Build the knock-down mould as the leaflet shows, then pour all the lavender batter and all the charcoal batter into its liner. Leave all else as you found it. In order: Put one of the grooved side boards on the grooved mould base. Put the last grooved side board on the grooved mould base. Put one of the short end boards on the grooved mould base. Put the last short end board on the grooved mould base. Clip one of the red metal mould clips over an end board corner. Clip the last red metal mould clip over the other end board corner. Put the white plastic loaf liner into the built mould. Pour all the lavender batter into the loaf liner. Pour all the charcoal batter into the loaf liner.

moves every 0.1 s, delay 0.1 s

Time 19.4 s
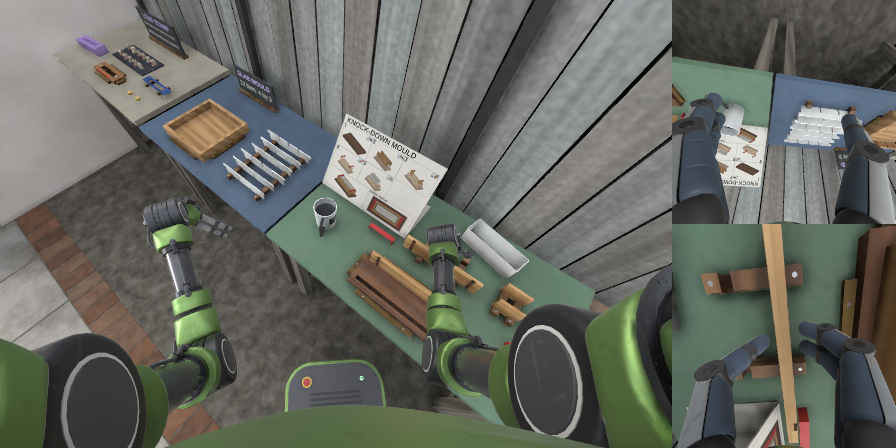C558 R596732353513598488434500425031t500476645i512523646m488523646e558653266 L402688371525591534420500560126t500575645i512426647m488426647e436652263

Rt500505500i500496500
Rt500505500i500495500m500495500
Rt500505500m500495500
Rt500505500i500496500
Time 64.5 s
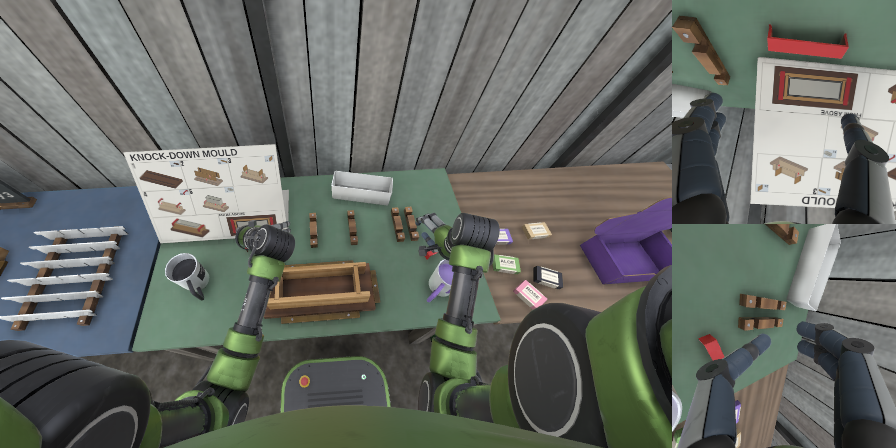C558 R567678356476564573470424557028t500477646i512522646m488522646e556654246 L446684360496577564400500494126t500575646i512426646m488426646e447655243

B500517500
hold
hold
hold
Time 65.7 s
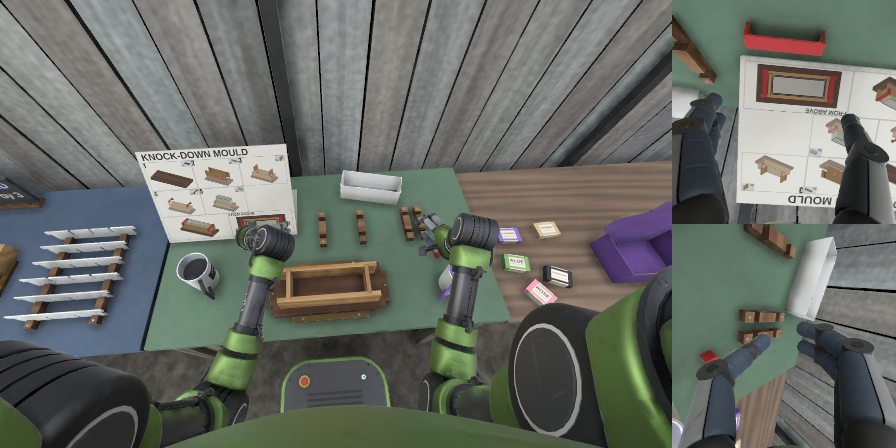C558 R566678356476564573470424557028t500477646i512522646m488522646e552654245 L445684360496577564400500494126t500575646i512426646m488426646e443655243

L502524499
L503534499
L503540499
L502542498501500500500
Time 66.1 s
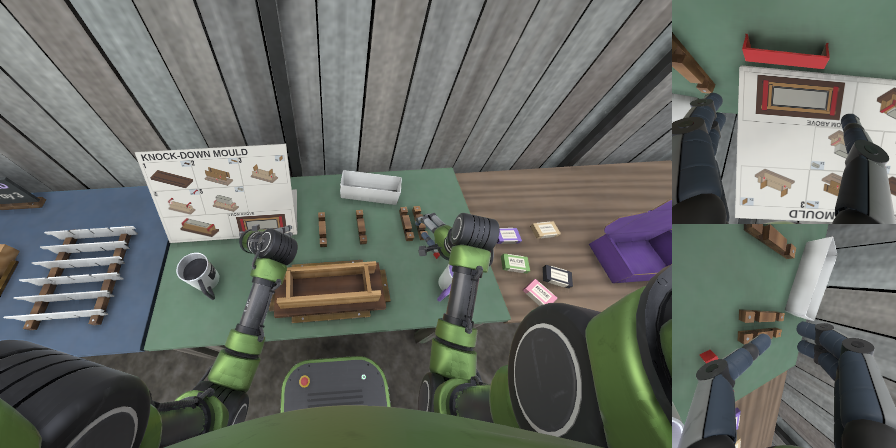C558 R566678356476564573470424557028t500477646i512522646m488522646e553654246 L446694360496577563400500494126t500575646i512426646m488426646e443655243

L501536498
L500528498
L500516498501500500500
hold
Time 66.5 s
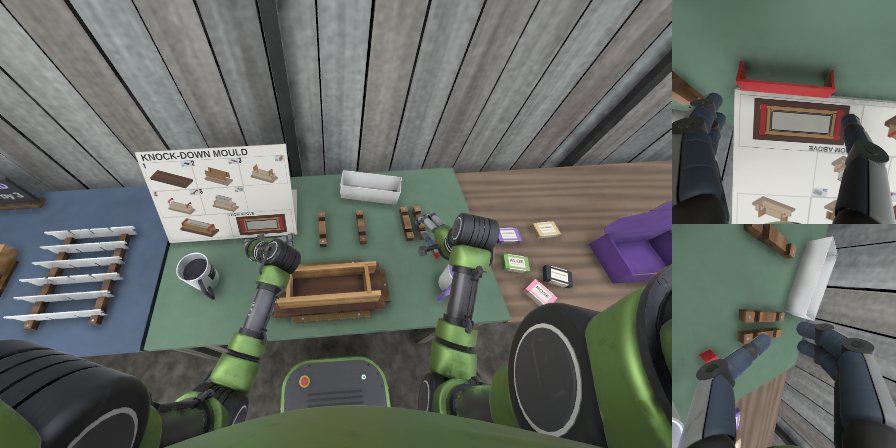C558 R566678356476564573470424557028t500477646i512522646m488522646e553654246 L446704360496577564400500494126t500575646i512426646m488426646e443655242

hold
hold
hold
L500505499
L500511498
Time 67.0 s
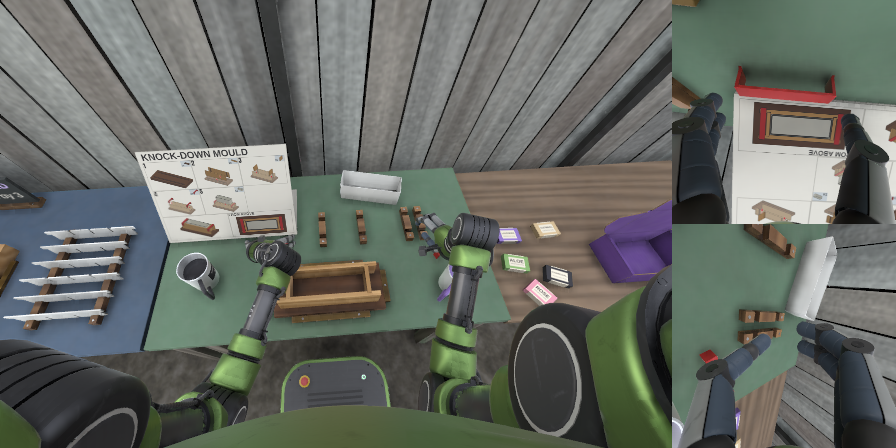C558 R566678356476564573470424557028t500477646i512522646m488522646e553654246 L446704360496577564400500494126t500575646i512426646m488426646e443655242

L501518498
L501522499
L500521499
L500517499
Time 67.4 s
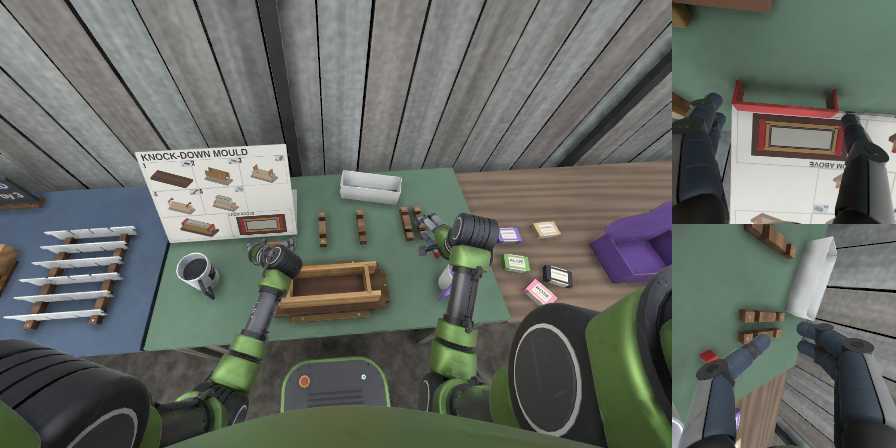C558 R566678356476564573470424557028t500477646i512522646m488522646e553654246 L447710360496577564400500494126t500575646i512426646m488426646e443655243

L500510499
L500505499
hold
hold
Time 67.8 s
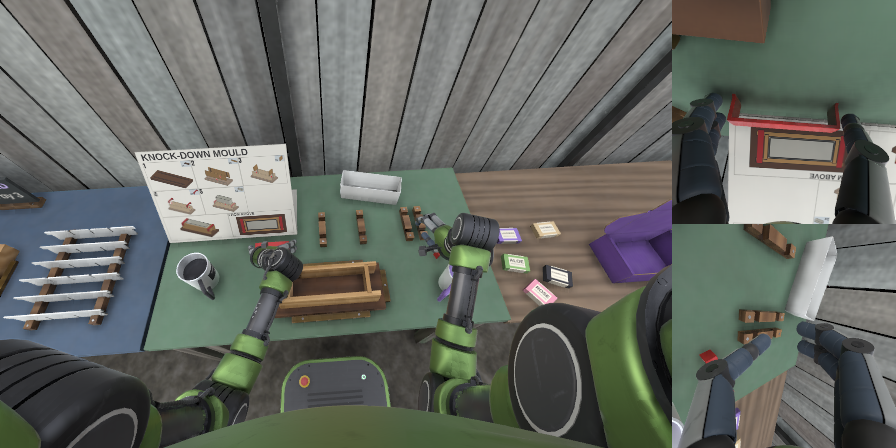C558 R566678356476564573470424557028t500477646i512522646m488522646e553654246 L447714360496577564400500494126t500575646i512426646m488426646e443655243

hold
Lt500495500i500505500m500505500
hold
Li500505500m500505500
Lt500496500i500505500m500504500
Lt500496500i500505500m500505500
Lt500496500i500505500
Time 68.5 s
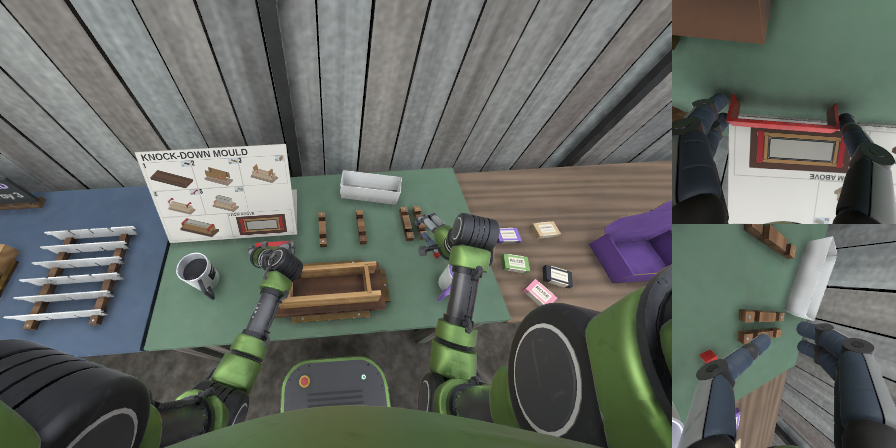C558 R566678356476564573470424557028t500477646i512522646m488522646e553654246 L447714360496577564400500494120t500569646i512432647m488432647e443655243

Lt500496500i500504500m500504500
Lt500501500i500499500m500501500
Lt500486503i500510502m500510502
Lt500471503i500522503m500521503
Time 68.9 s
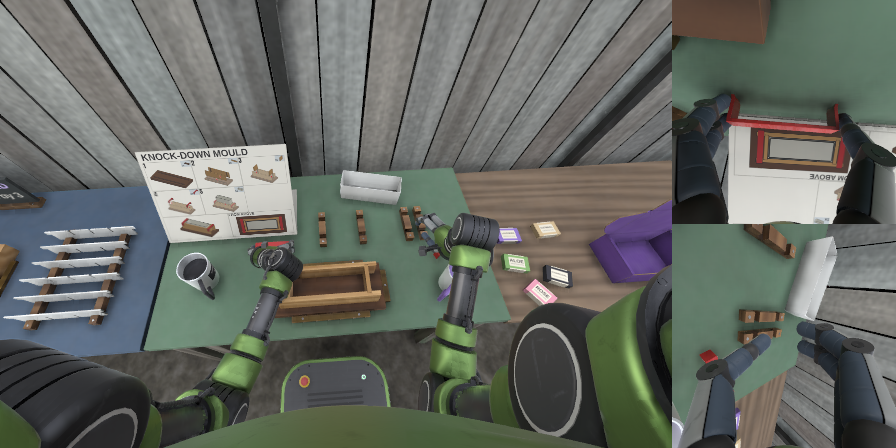C558 R566678356476564573470424557028t500477646i512522646m488522646e553654246 L447714360496577564400500494114t500567645i512435646m488436647e443655243

Lt500458501i500532502m500531502
Lt500461500i500532502m500532502
Li500534501m500534501
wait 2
L500491499
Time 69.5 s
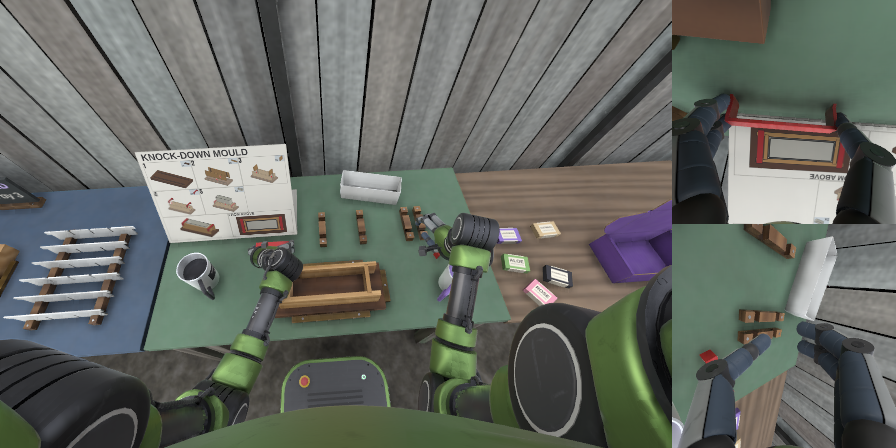C558 R566678356476564573470424557028t500477646i512522646m488522646e553654246 L447714360496577564400500494109t500562646i512436647m488436647e443655243

L500481498500502500500
L500468495500506500500
L502460490499512500500
L511459486499518500500
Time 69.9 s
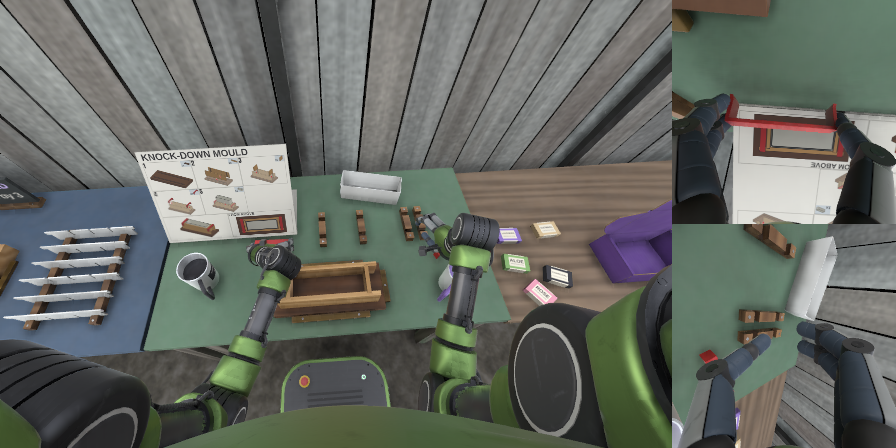C558 R566678356476564573470424557028t500477646i512522646m488522646e553654245 L447708359498577564400500497109t500562646i512436647m488436647e443655242

L522462484500523500500
L535467484500525500500
L543471484500526500500
L549474484500526499500
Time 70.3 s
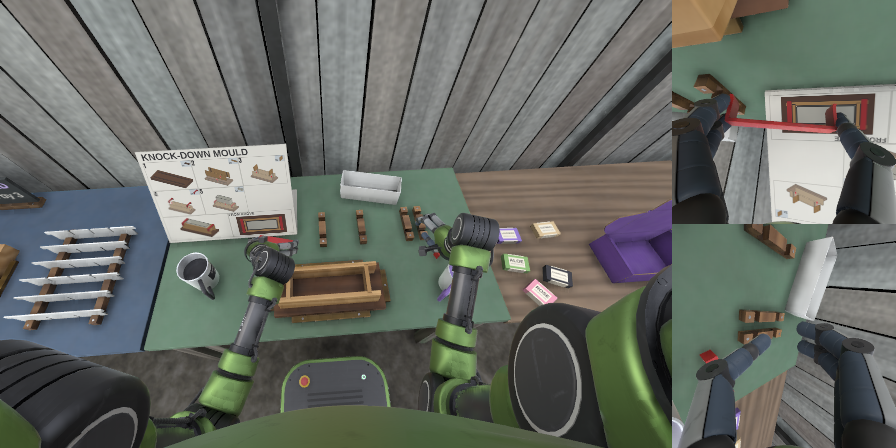C558 R566678356476564573470424557028t500477646i512522646m488522646e553654246 L454696354513577562402500521109t500562646i512436647m488436647e441654234

L552477484501526499500
L553481482501526499500
L553484481501526499500
L553488481500526500500
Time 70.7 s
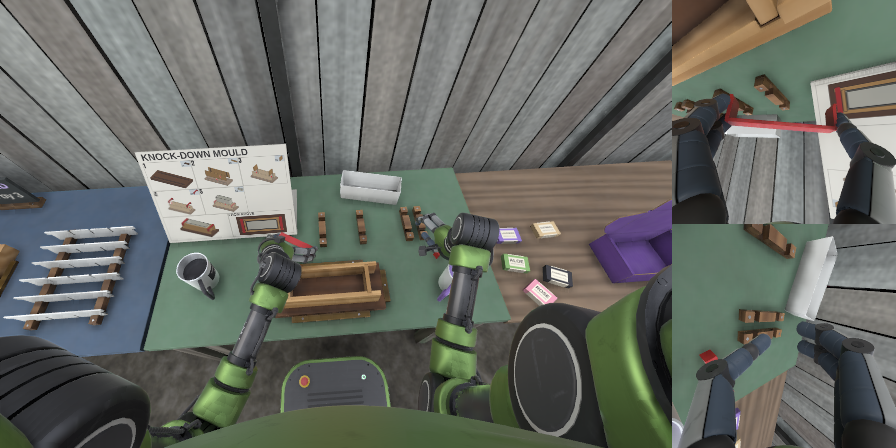C558 R566678356476564573470424557028t500477646i512522646m488522646e553654246 L471689349531577556412500548109t500562646i512436647m488436647e438653230

L552491480500526500500
L552494480500527500500
L551495479500527499500
L551496479500527499500
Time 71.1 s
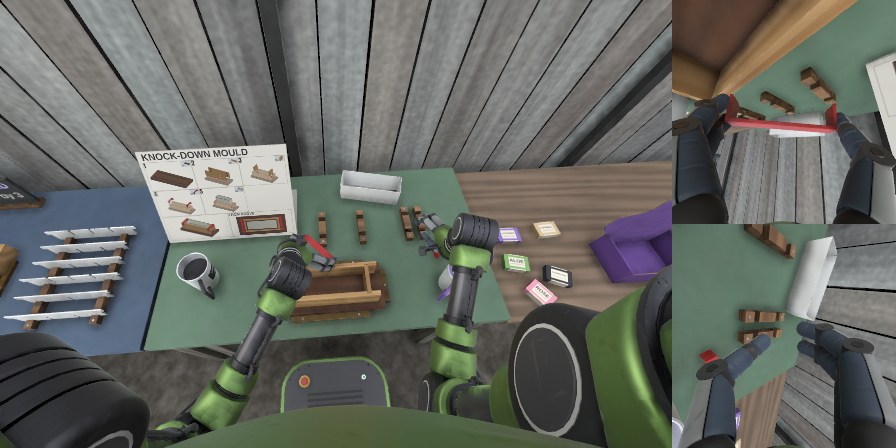C558 R566678356476564573470424557028t500477646i512522646m488522646e553654246 L489686343545577544430500571109t500562646i512436647m488436647e436653229

L550496479500526499500
L549497479501526499500
L549497479500526499500
L550497479500526499500
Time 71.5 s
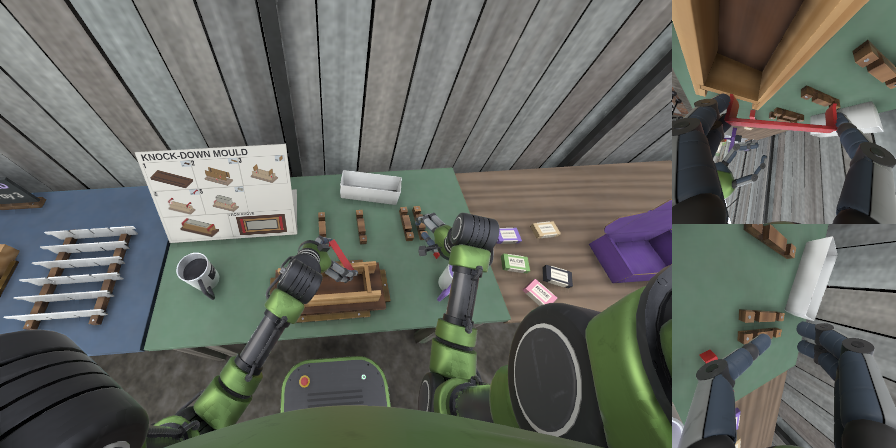C558 R566678356476564573470424557028t500477646i512522646m488522646e553654246 L505685336556577530453500588109t500562646i512436647m488436647e435653231

L549497480500526499500
L548499479500526499500
L545501481501524499500
L533508485501518500500
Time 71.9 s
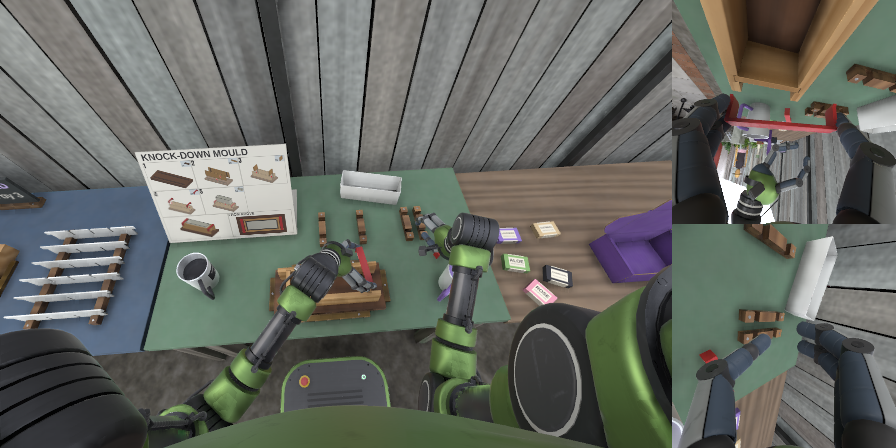C558 R566678356476564573470424557028t500477646i512522646m488522646e553654246 L521685329563577512480500598109t500562646i512436647m488436647e437654236

L521515490500511500500
L509514495
L503509497
hold
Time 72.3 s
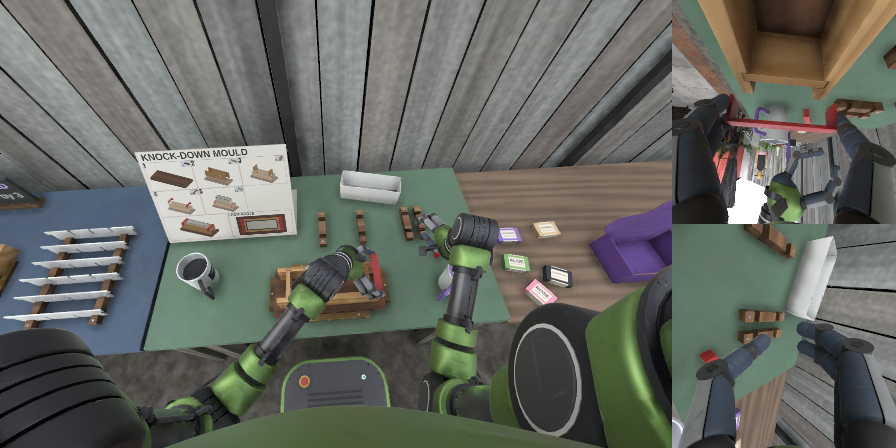C558 R566678356476564573470424557028t500477646i512522646m488522646e552654246 L528689326564577504493500600109t500562646i512436647m488436647e439654239

hold
hold
L498503499501500499500
L496506499501500498500
L496509499
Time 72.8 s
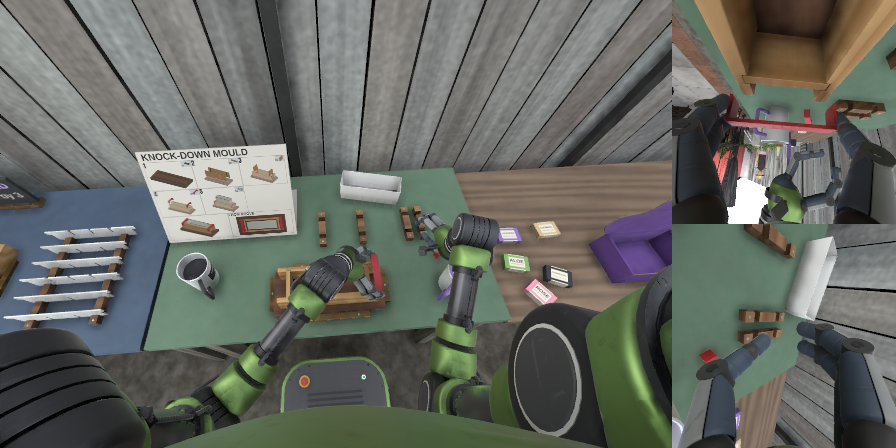C558 R566678356476564573470424557028t500477646i512522646m488522646e552654246 L528690326564577504493500600109t500562646i512436647m488436647e439654239

L497508499500500498500
L498508499
L499506499
L500506499
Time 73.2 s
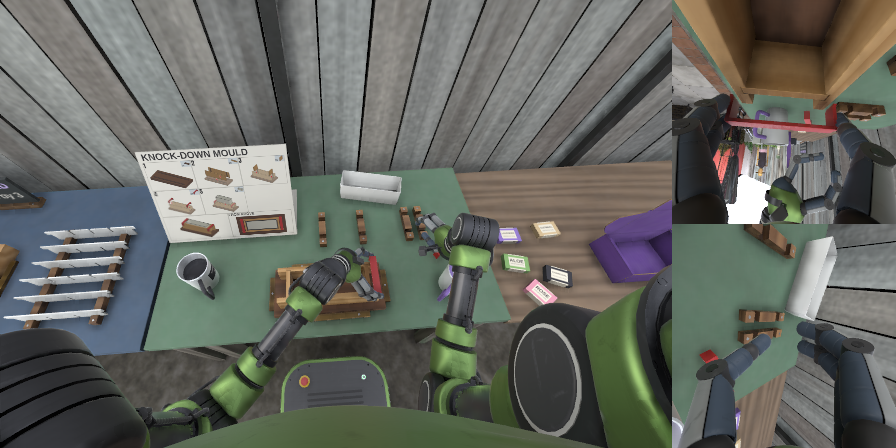C558 R566678356476564573470424557028t500477646i512522646m488522646e553654246 L527692326566575505493500600109t500562646i512436647m488436647e438654238

L500506499
hold
hold
hold
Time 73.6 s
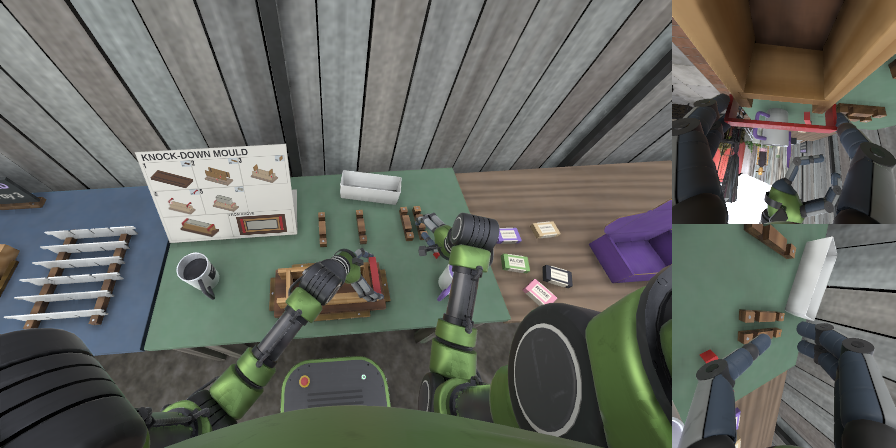C558 R566678356476564573470424557028t500477646i512522646m488522646e553654246 L527694326566575505493500600109t500562646i512435646m488436647e438654238

hold
L499505502500500500500
L499506504500500499500
L499507506500500498500
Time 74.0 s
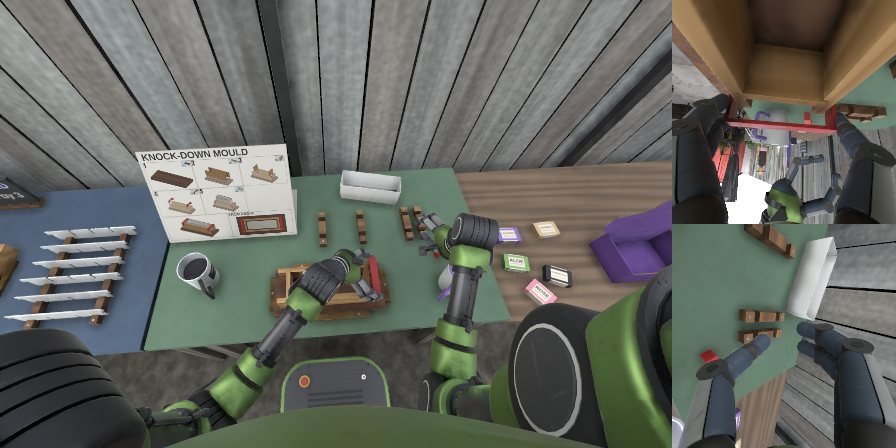C558 R566678356476564573470424557028t500477646i512522646m488522646e553654246 L527694326567575505493500600109t500561646i512435646m488436646e438654238

L499508506500500498500t500465500i500537502m500537502
L499510505
L499512505t500463499i500535502m500534502
hold
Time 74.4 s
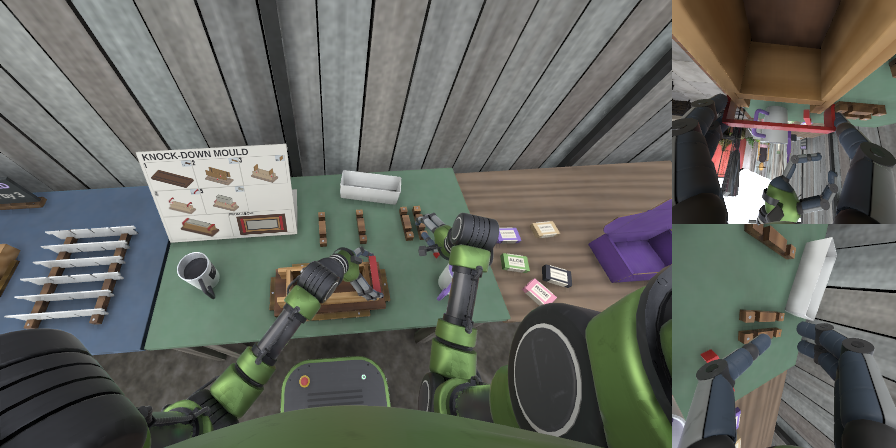C558 R566678356476564573470424557028t500477646i512522646m488522646e553654247 L527694328569572504493500600109t500560646i512433646m488434646e439654239

hold
hold
hold
L499514503500499501500
L499516504
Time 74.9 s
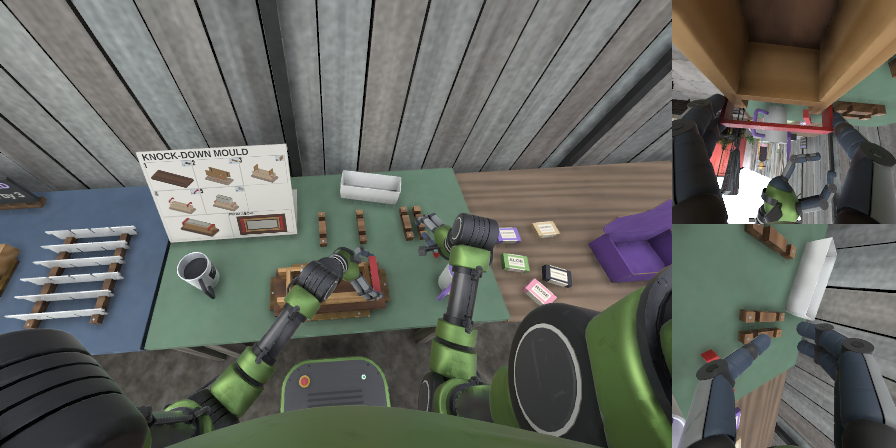C558 R566678356476564573470424557028t500477646i512522646m488522646e553654247 L527694328569572504493500600109t500558646i512431645m488432645e439654239

L499518504
L499519503501500501500
L499518503
L500514502
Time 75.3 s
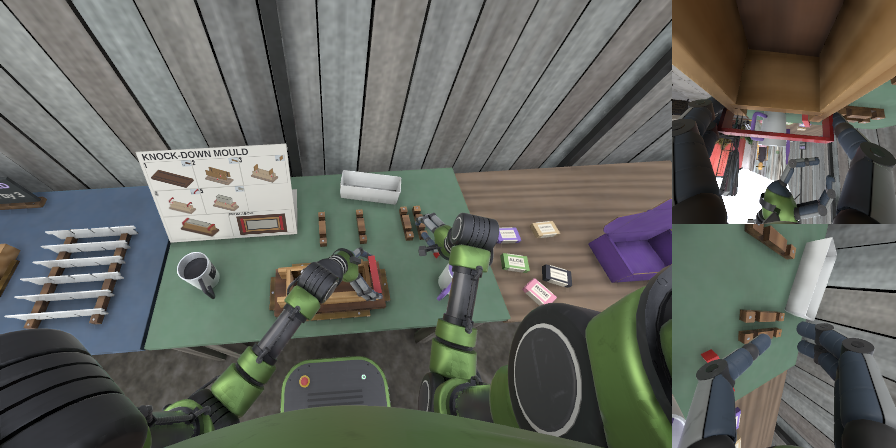C558 R566678356476564573470424557028t500477646i512522646m488522646e553654247 L527697329569572505493500600107t500557646i512436646m488430644e439654239

L500516502
L500517502
L500519503
L499519504501500501500
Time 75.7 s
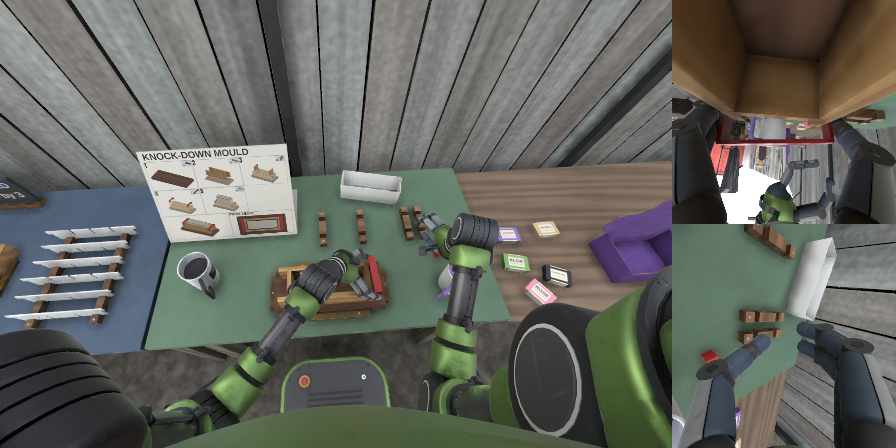C558 R566678357476564573470424557028t500477646i512522646m488522646e553654247 L527698329570571505493501600107t500556646i512436646m488429644e439654239

hold
Lm500535504
hold
hold
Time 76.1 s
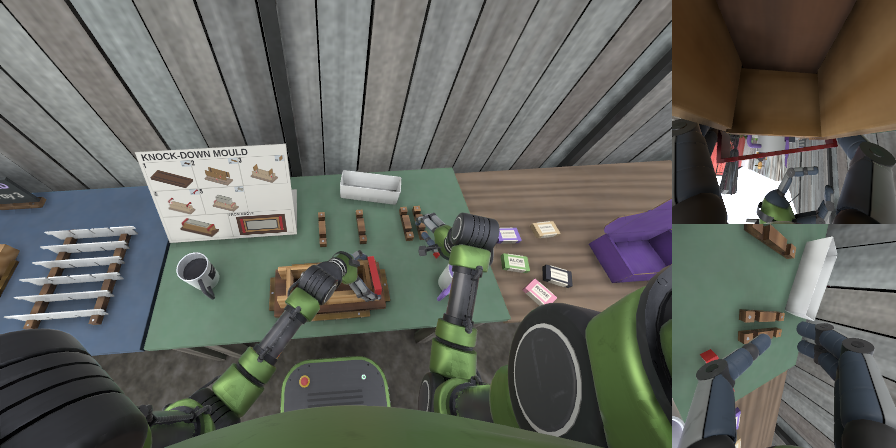C558 R566678356476564573470424557028t500477646i512522646m488522646e553654246 L527702329570572505492501600105t500557646i512436646m488434645e439654239

hold
Li500534502m500531504
L500500498501501502500t500483502i500517503m500516504
L501492493501501504500t500501500i500500501m500500501
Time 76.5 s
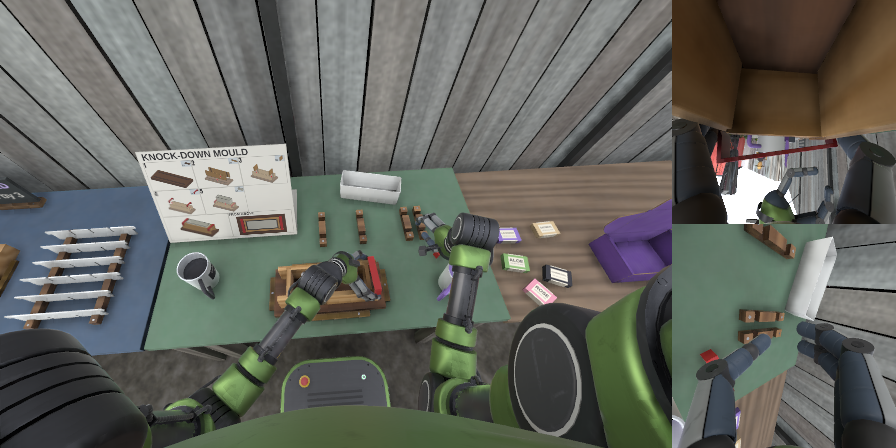C558 R566678356476564573470424557028t500477646i512522646m488522646e553654246 L527702329570572505492501600105t500557646i512436646m488433645e439654239

L501488490501501505500t500501500i500498500m500499500
L501488492t500501500i500496500m500498500
L500491494501500502500t500501500i500496499m500497500
Lt500509501i500493500m500495501
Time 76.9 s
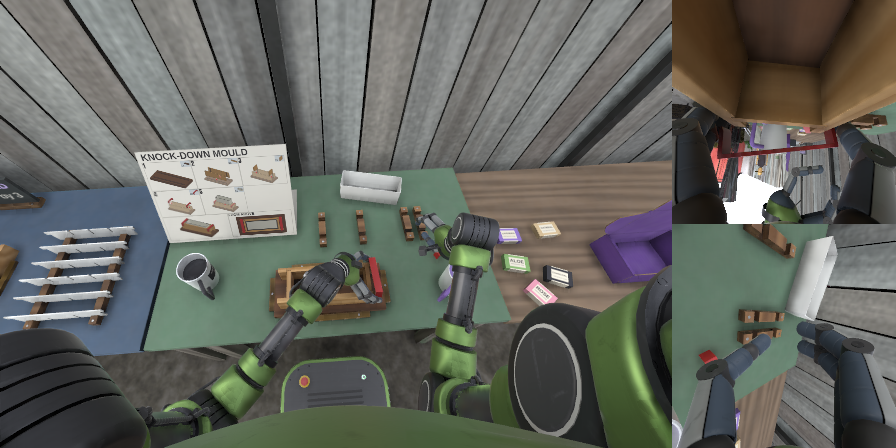C558 R566678356476564573470424557028t500477646i512522646m488522646e553654245 L527699326566575504493500600112t500561646i512434646m488430644e438654237

Lt500515499i500492500m500494501
L500500499t500515499m500497502
Li500498501
Lt500501500m500502501
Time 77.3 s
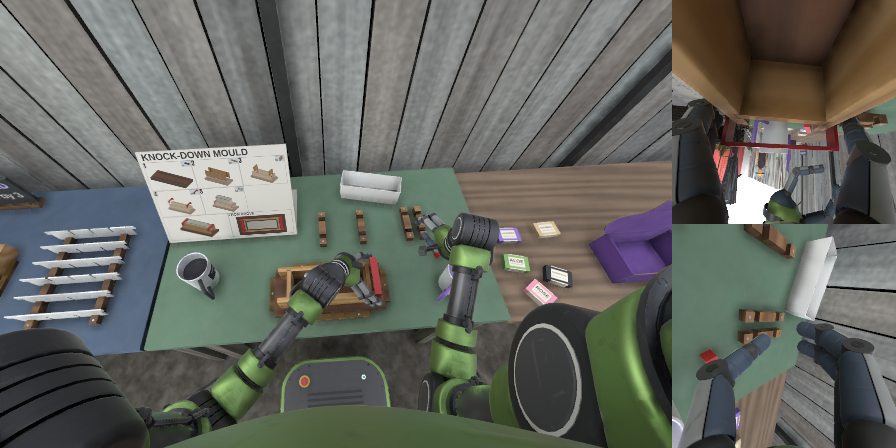C558 R566678356476564573470424557028t500477646i512522646m488522646e553654246 L527699326566575505493500600126t500578645i512425646m488424646e438654238

L500497499
L500494499
L501490498500500501500t500499500
L501489498
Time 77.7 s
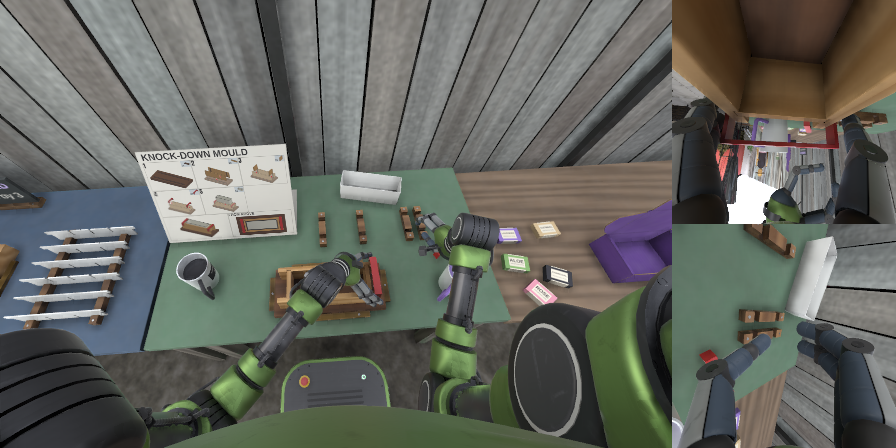C558 R566678356476564573470424557028t500477646i512522646m488522646e553654246 L527698326566575505493500600126t500575645i512426647m488426646e438654238

L501488499500501502500
L501489499
L500492499
hold
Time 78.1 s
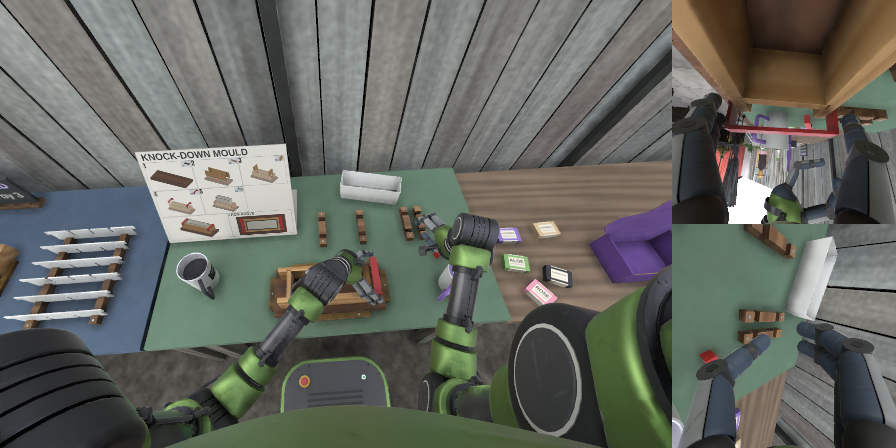C558 R566678356476564573470424557028t500477646i512522646m488522646e553654246 L528695326564576504493500600126t500575645i512426647m488426646e439654238

hold
hold
L500499499499499501500
L501498499498499502500
L501497499498499503500
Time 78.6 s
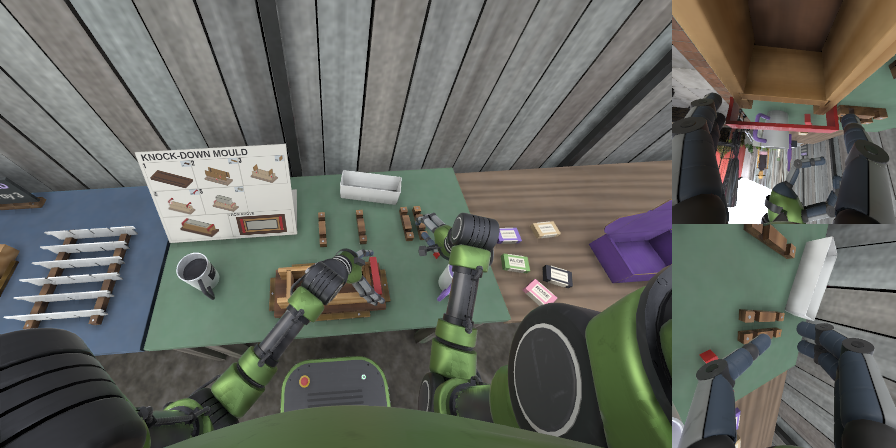C558 R566678356476564573470424557028t500477646i512522646m488522646e553654246 L528694326564577504493500600126t500575645i512426647m488426646e439654238

L501497499498499503500
hold
hold
hold
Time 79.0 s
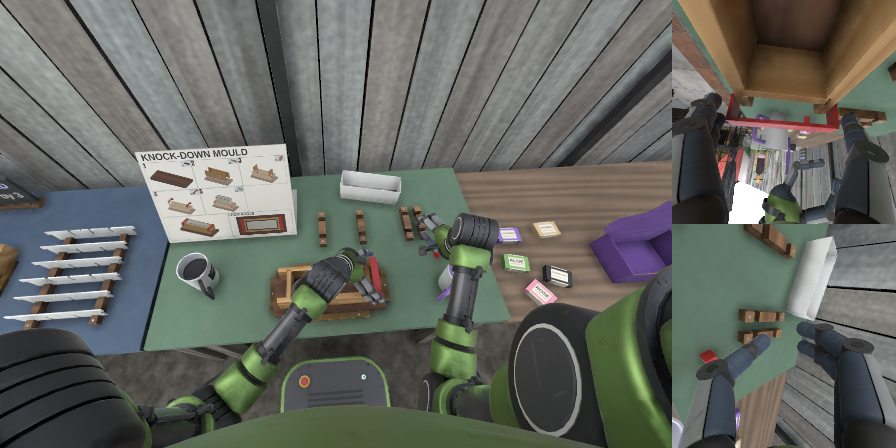C558 R566678356476564573470424557028t500477646i512522646m488522646e552654246 L528693325562579503492502600126t500575645i512426647m488426646e440654240

hold
Lt500495500i500505500m500506500
hold
Lt500495500
Lt500496500i500504500m500505500
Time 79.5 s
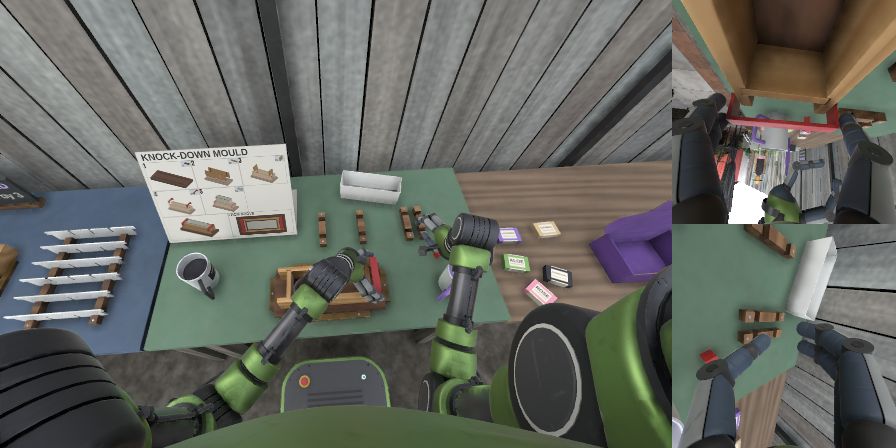C558 R566678356476564573470424557028t500477646i512522646m488522646e552654246 L528693325561579503492502600122t500570646i512431647m488432646e440654240

Lt500495500i500504500m500505500
Li500504500m500505500
Lt500496500i500504500m500505500
Lt500501500i500504499m500500501
Lt500494502i500504501m500506502
Lt500478503i500514503m500517503
Lt500462502i500525504m500528502
Lt500459500i500531503m500532501
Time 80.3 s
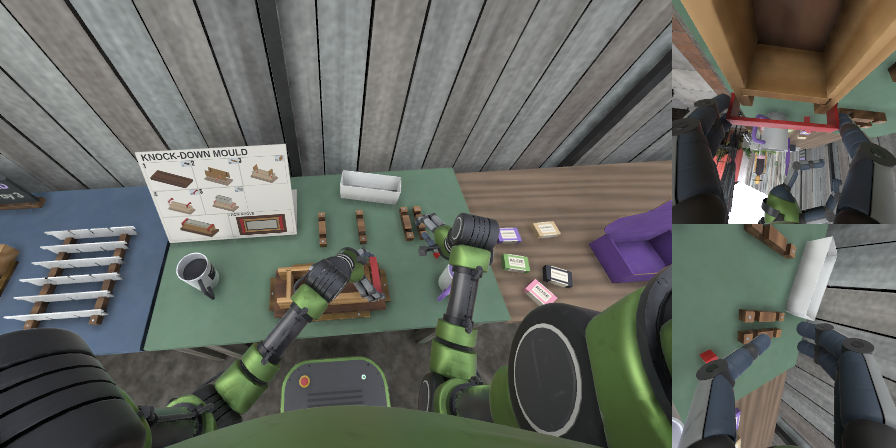C558 R566678356476564573470424557028t500477646i512522646m488522646e552654246 L528693325561579503492502600111t500564646i512436647m488436647e440654240

Li500532502m500534501
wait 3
L500499498
hold
hold
L500499498
hold
hold
R498499498501497499500t500494500i500506501m500506501
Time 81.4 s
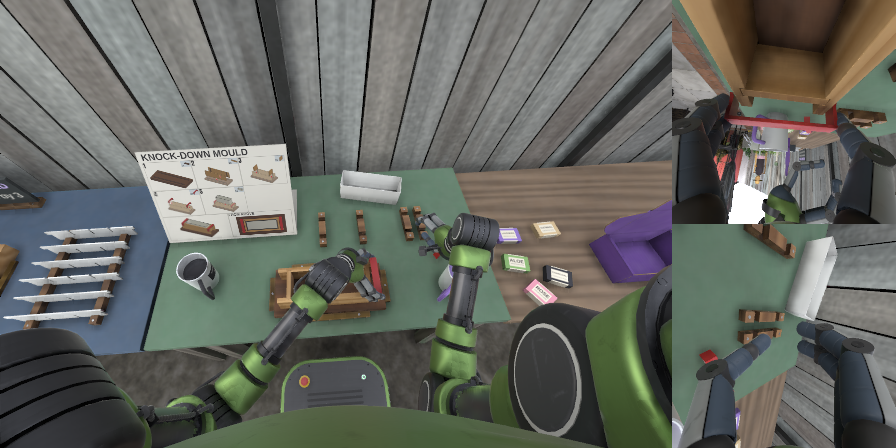C558 R566678356476564573470424557028t500477646i512522646m488522646e553654245 L528693325561579503492502600109t500562646i512436647m488436647e440654240

R497499496501494497500
R495500494502489494500i500505500m500505500
R493500493503484491500
R490500492503480490500
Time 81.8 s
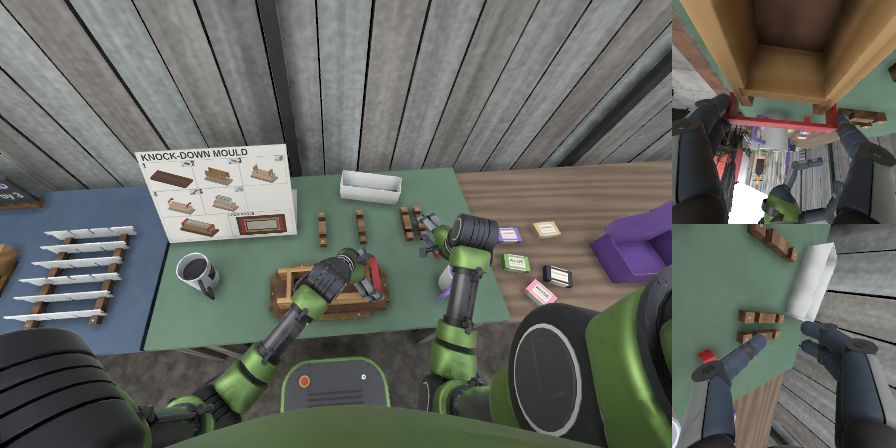C558 R565678355473564572463424554039t500471646i512527647m488527647e552654244 L528693325561579503492502600109t500562646i512436647m488436647e440654240

R490499491504478489500
R489499490504478488500
R490500490504478488500
R489500490504478488500
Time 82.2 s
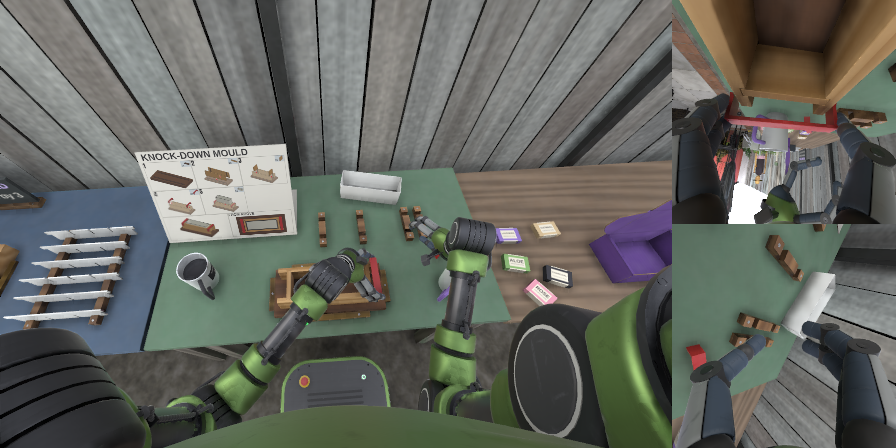C558 R562678352464565567442428539040t500471646i512528646m488528646e552654241 L528693325561579503492502600109t500562646i512436647m488436647e440654240

R489500490504477488500
R489499490504477488500
R489499490504477488500
R490499491504477488500
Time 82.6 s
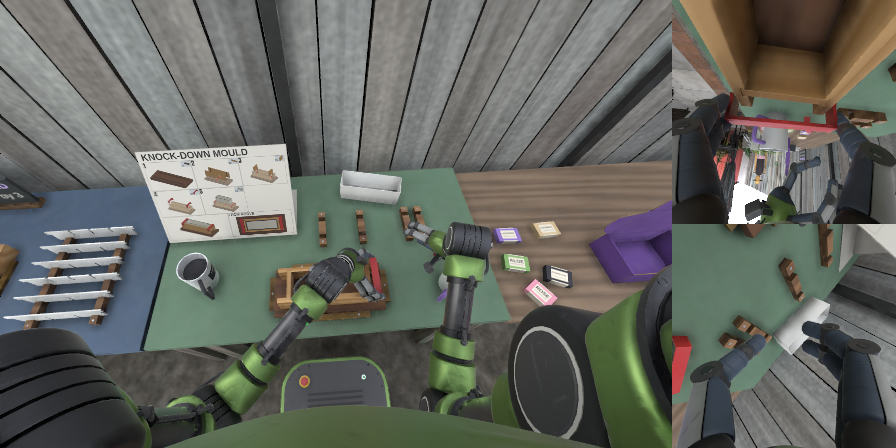C558 R558678349457568559426436520040t500471646i512528646m488528646e551654238 L528693325561579503492502600109t500562646i512436647m488436647e440654240

R489499491504477488500
R489500491504477488500
R489500490504478488500
R489500490504478488500
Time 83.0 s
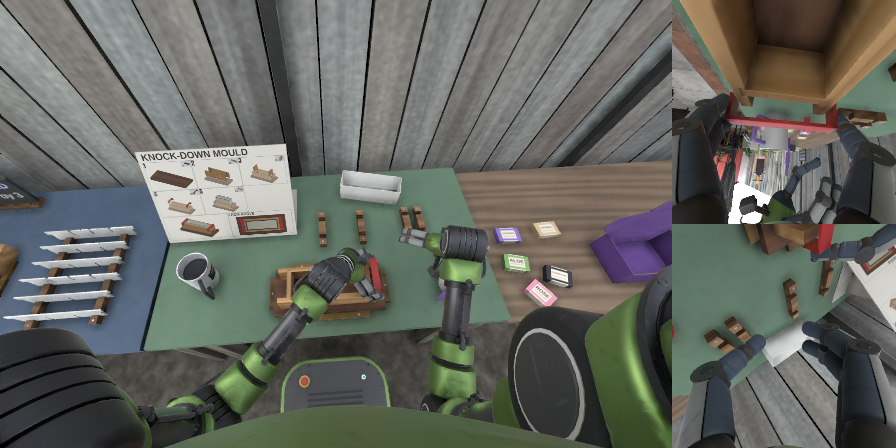C558 R555678347453571552416445500040t500471646i512528646m488528646e551653236 L528693325561579503492502600109t500562646i512436647m488436647e440654240

R489499490504478489500
R489499491504477489500
R489499490504477488500
R489499490504477488500
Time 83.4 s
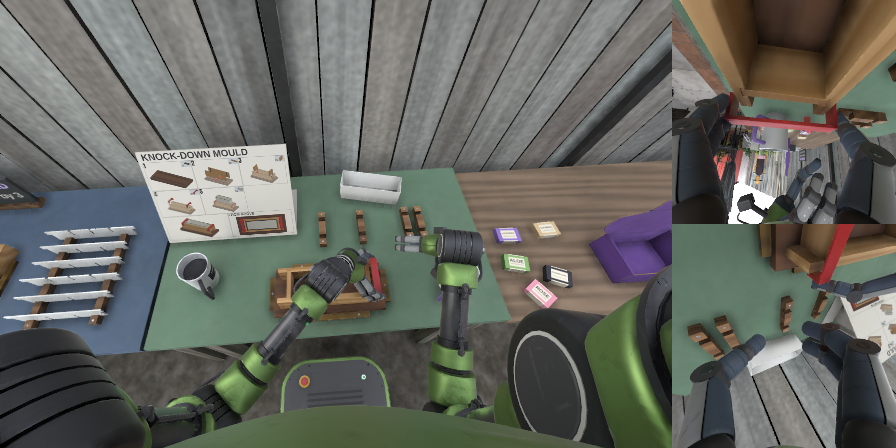C558 R551679344450576542413458473040t500471646i512528646m488528646e552653233 L528693325561579503492502600109t500562646i512436647m488436647e440654240

R489499490504477488500
R489499491504477488500
R489499491504478488500
R488500491504478488500
